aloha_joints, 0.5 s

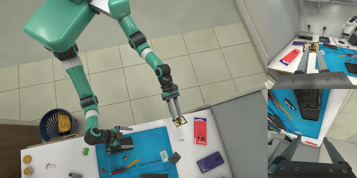R joints 39 50 84 -138 107 122, 499 -405 97, 63 31 -71, -59 79 -18, 80. L joints -27 68 41 23 -37 168, 646 -192 195, 73 -63 -27, -61 -77 18, 23. Torso joints 55. Base. Camera 496 -362 1021, -13 21 -97, 86 51 -1
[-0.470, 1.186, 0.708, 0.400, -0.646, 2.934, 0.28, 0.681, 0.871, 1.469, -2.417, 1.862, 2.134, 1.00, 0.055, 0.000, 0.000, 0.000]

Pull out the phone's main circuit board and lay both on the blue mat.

[-0.471, 1.191, 0.699, 0.401, -0.642, 2.932, 0.00, 0.681, 0.873, 1.466, -2.418, 1.861, 2.133, 1.00, 0.055, 0.005, 0.005, -0.173]
